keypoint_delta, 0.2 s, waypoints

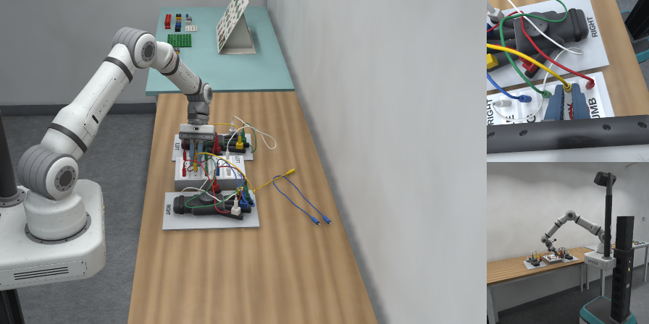R -142 965 1629, -4 82 -58, -100 -1 7, 11. Base. Camera 1051, 1 51 86, 100 -1 0

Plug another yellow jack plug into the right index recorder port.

R499506501491500501512500499 B500500500
